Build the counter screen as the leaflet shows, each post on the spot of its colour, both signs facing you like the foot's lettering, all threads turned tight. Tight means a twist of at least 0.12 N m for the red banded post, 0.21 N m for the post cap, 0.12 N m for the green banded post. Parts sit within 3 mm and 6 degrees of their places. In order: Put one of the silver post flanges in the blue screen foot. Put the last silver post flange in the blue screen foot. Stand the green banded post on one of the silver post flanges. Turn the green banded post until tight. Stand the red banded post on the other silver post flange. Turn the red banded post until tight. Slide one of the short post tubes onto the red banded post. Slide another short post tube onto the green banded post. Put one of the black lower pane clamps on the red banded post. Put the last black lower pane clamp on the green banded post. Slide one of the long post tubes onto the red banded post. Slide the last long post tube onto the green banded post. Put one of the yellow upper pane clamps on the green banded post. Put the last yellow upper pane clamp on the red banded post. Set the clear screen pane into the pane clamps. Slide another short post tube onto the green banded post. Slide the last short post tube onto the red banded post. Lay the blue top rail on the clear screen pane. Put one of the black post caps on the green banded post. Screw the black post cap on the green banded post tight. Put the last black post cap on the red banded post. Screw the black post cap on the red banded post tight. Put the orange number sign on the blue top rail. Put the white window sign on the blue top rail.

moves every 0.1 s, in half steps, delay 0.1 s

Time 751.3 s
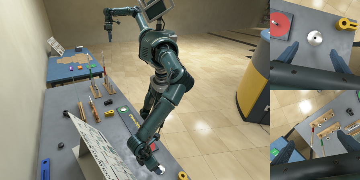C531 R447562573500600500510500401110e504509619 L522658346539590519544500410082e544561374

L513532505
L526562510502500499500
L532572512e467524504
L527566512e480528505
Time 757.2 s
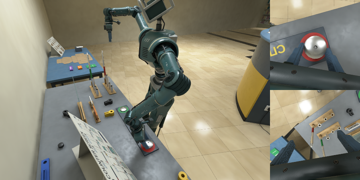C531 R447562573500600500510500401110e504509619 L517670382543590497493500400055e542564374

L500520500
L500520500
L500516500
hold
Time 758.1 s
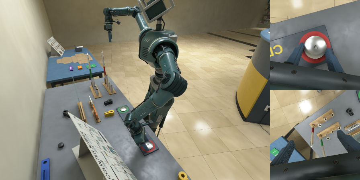C531 R447562573500600500510500401110e504509619 L517674382544590497493500400055e539566374

hold
hold
hold
hold
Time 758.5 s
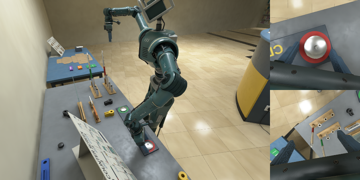C531 R447562573500600500510500401110e504509619 L517674383543590497493500400082e539566374

L494488501
L483464501
L472448502
L470442502
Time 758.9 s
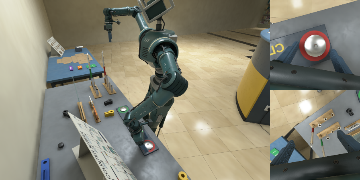C531 R447562572500600500510500401110e504509619 L515671383543590497493500400082e540565374

L477456502
L491478500
hold
hold
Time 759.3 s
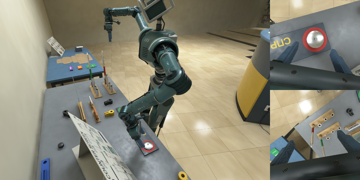C531 R447562573500600500510500401110e504509619 L511662383543590497494500400082e543563374

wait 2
R500500500498502501500
R500500500494506501500
R500502500487510501500e513504509
R498502501484514503500
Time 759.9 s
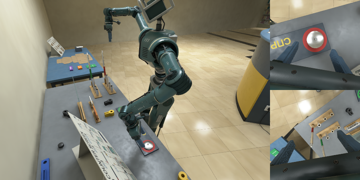C531 R447562572500600498508498400110e505509620 L511662383544590497494500400082e543563374

R497502499479518503500e523510518
R497502499475520503500e527512521
R495500498469524503500e530518524
R493498494464528503500e533524529
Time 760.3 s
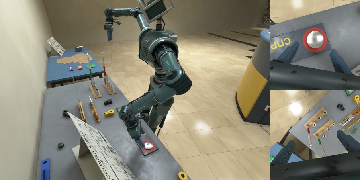C531 R446562572497599483496483402110e509511624 L511662383544590497494500400082e543563374

R490496493457532502500e534530531
R485492491452536502500e535534533
R481488491448538502500e535542533
R477484488445540499500e532546532
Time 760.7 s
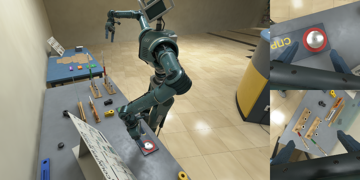C531 R444562570488589456475454415110e516517630 L511662383543590497494500400082e542563374

R473480488439542497500e529552531
R467478491436542494500e527558530
R462474493431542489500e520566528
R457472493428542487500e512570525
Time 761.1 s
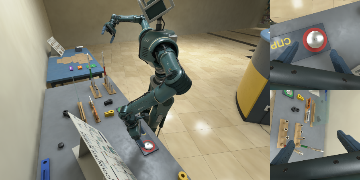C531 R439558568472563427453425454110e523528637 L511662383544590497494500400082e542563374

R454474495426540483500
R451478494426538477500
R448484493426534472500e485572511
R445492490428532467500e475574507
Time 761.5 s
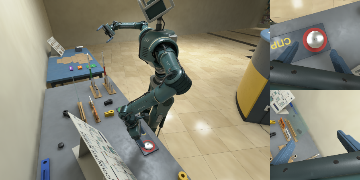C531 R429552566454524414437424513110e524543641 L511662383543590497494500400082e542562374

R443502482430528462500e466570502
R444512473434524455500e457564497
R446526463438520451500e449554490 Le497496499
R452534452445518450500e443544486
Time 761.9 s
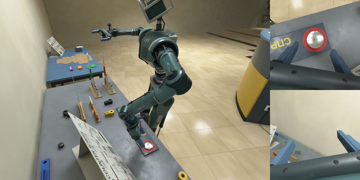C531 R417551561439496421427463558110e517558641 L511662383543590497494500400082e542562374

R458544438452514447500e439536482 L500502500
R467556432462512445500e437524478
R474562428473512446500e436510474
R484570430485514448500
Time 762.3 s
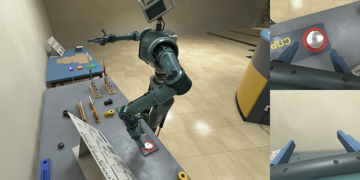C531 R408560548430495429429516569110e504566638 L511662383544590497494500400082e543563374

R495576436497514449500
R508582446506514451500e446478472
R517582459517514455500e450470472
R523580474523514459500e459468477
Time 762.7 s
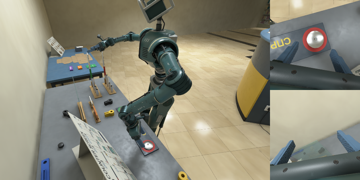C531 R406576534425520436448543574110e491565632 L511662383544590497494500400082e543563374

R528580489528514461500e462464475 Le497498499
R533574505533514465500e468462477 Le500500500
R535566515534512469500e473462479 Le502502499
R537558523534512474500e478462481
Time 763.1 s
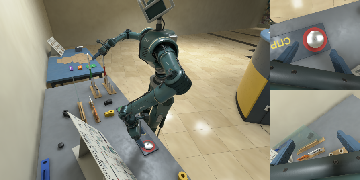C531 R412593532429552452469538587110e483558627 L511662383543590497494500400082e542563374

R536550532533512476500e482462480 Le499498498
R534540535532510479500e485464482
R530530537529510482500e486470484
R527526536526510486500e490474487
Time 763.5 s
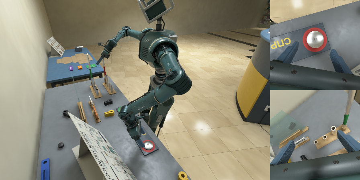C531 R419604538437573473482519596110e479550623 L511662383543590497494500400082e543563374

R523518531524508489500e492472488
R519514527518506492500e496480491
R514506520512504492500
R508504514508502494500
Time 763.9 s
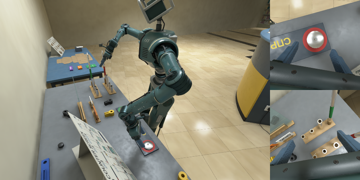C531 R424608545442581491489504599110e478545620 L511662383544590497494500400082e543563374

hold
hold
hold
hold
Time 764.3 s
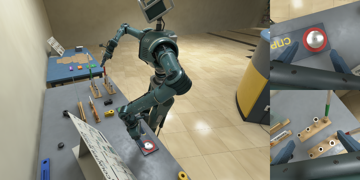C531 R425609547444583494490500599110e477544620 L511662383544590497494500400082e543563374

R510462484500508489500
R521424469501518478500
R519404465501520473500
R508408474500520471460
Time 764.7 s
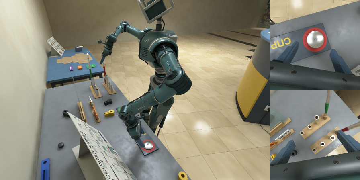C531 R428599543452588499498500600110e475539617 L511662383544590497494500400082e543563374

R488412492499520470460e489456466
R468420506497520469460e490464469
R445436523496518471460e491478475
R430456539496518476460
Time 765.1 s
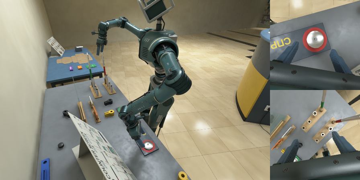C531 R424581542473596503513500599081e473530609 L511662383543590497494500400082e542563374

R421472549497516479468
R417486553497512484500
R416498556496510486500
R418506557496512486500
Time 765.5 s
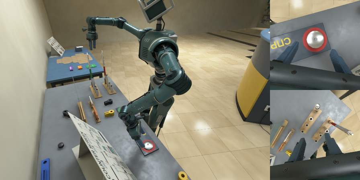C531 R406575553488599503523500597045e469530603 L511662383544590497493500400082e542563374

R424512554495512485500
R434516548495512485500
R459512530498510490500
R483506512
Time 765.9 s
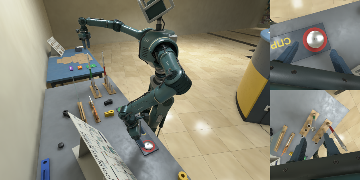C531 R391578563500600499531501595045e461535593 L511662383544590497493500400082e542563374

hold
hold
R498528496503500501500e502506505
R499558492e502514510
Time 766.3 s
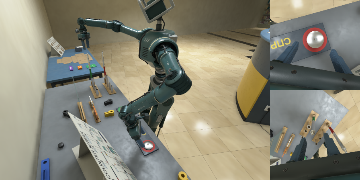C531 R390578564500600500532500595045e460536590 L511662383543590497494500400082e542563374

R500570491
R501566493501500502500
R500564496
R500560500
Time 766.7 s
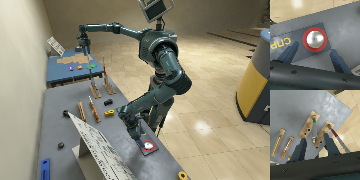C531 R391593562499600501532499595045e460540592 L511662383544590497494500400082e542563374

R500546500
R500530500
R502514499
hold
